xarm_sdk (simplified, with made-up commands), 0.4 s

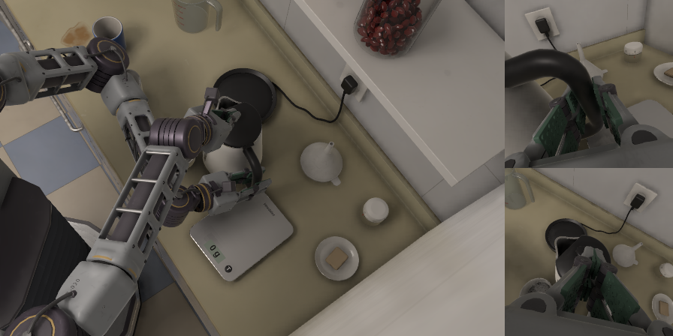R 524 373 271, 33 60 -73, 87 -48 0, 0. L 615 307 115, 75 55 -37, 60 -79 5, 22. Camera 578 -137 1299, 1 37 -93, 98 18 8
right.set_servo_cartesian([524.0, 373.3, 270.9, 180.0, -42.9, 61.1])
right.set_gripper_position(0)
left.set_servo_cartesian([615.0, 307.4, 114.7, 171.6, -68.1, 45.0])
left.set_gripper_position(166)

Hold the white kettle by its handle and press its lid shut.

right.set_servo_cartesian([507.5, 395.0, 238.3, 179.9, -43.2, 61.1])
left.set_servo_cartesian([614.0, 307.2, 117.1, 177.1, -68.3, 39.9])
left.set_gripper_position(2)
